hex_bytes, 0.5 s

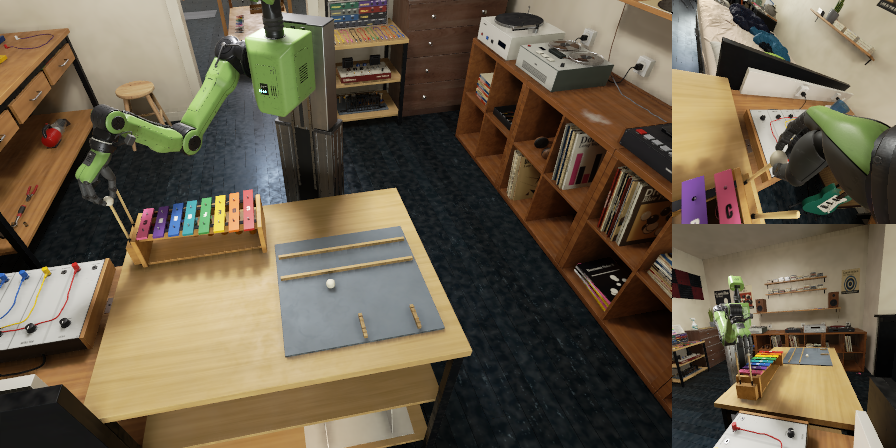R -682 710 909, 0 100 0, -59 0 -81, 16, tips 16 30 124, 25 63 125, 5 60 125, -10 43 56. Base. Camera 981, -2 68 74, 100 3 0

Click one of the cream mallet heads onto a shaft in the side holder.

800800800800800800AAE7F26DF83781A8CA81C7FE8E78287FF7FE812800800800
